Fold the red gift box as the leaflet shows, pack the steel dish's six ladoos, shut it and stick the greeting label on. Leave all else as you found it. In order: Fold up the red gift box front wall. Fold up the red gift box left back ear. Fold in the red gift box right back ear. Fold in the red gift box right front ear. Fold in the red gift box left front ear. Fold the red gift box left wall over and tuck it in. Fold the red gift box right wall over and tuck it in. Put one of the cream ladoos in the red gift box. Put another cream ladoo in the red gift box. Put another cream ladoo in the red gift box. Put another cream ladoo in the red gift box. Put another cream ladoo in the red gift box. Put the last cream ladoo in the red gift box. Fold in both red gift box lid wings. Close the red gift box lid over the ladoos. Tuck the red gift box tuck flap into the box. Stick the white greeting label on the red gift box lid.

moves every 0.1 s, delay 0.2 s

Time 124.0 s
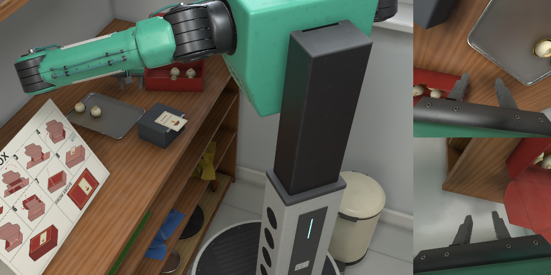C543 R518756660464566566411497455038e623685644 L430771605500596528400500498052e394686510

L458503470500498501500
L463502474
L470501479500499500500
L483500488500499500500
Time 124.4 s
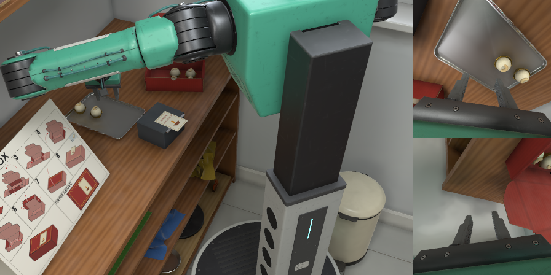C543 R518756660464566566411497455038e623685644 L411773592499596528400500495052e392678496

hold
hold
L502499500
hold
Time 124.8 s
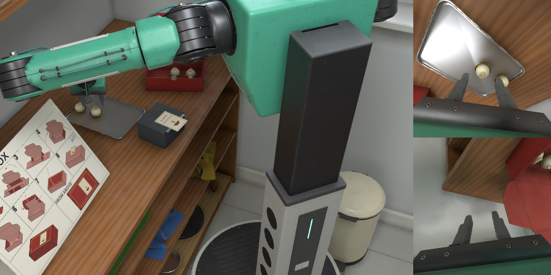C543 R518755660464566566411497455038e623685644 L403774587498596528400500494052e392675491

hold
L501502501500496500500
L501506503500491500500
L501510504500487500500e500507511
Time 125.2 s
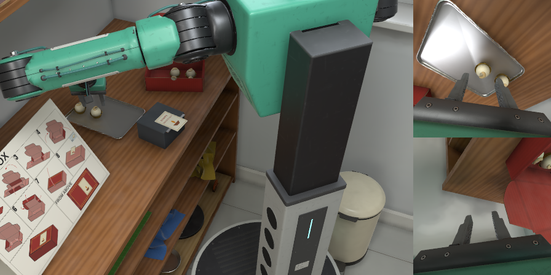C543 R518756660464566566411497455038e623685644 L403774587498596528400500493052e392675491

L500512504500485501500
L500514505500487501500
L500517505500490500500
L499520505
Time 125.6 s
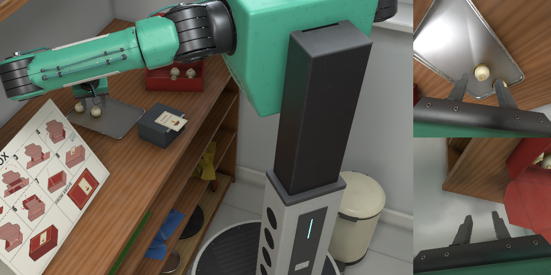C543 R518756660464566566411497455038e623685644 L402779589493596527403500475052e392677494

L500520504
L500513502
hold
hold
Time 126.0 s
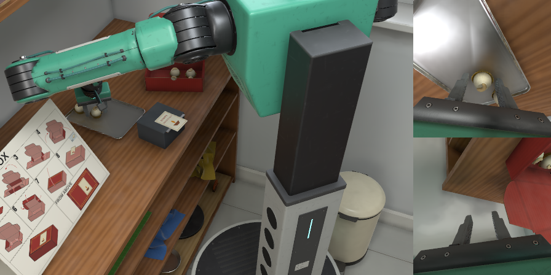C543 R518756660464566566411497455038e623685644 L402787591492596526405500468052e393683499

hold
hold
hold
L501498501
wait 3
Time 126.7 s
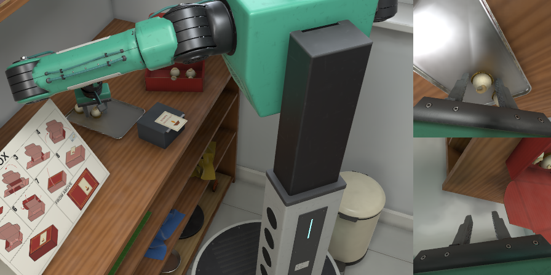C543 R518756660464566566411497455038e623685644 L402788591491596526405500469052e393684499

L501499499500500500497
L501499499500500500496
hold
L502498500500500500497
hold
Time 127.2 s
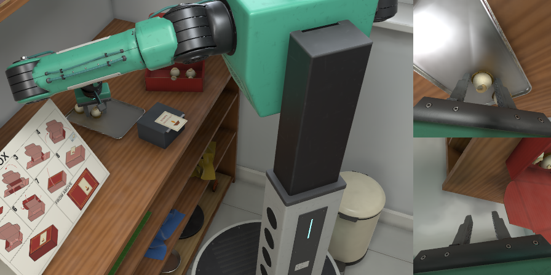C543 R518756660464566566411497455038e623685644 L402788591492596526405500469048e393684499

L501498500500500501497
L501499499
L501499499500500500497
hold
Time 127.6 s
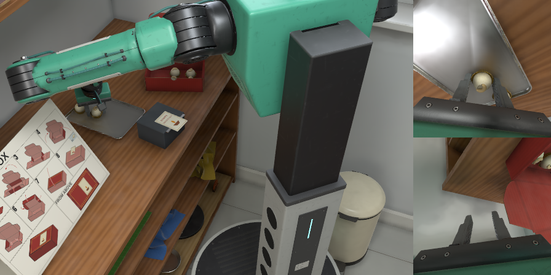C543 R518756660464566566411497455038e623685644 L402787591491596526405500469042e393684499

hold
L501491500
L501477500
L504464502
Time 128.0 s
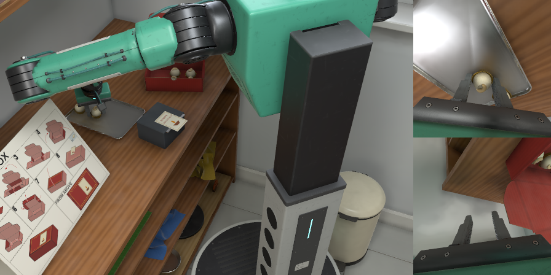C543 R518756660464566566411497455038e623685644 L402787591491596526405500469040e393684499

L509456507500501500500
L519462516500503500500
L529477528500505500500
L536491535500507500500e503515535
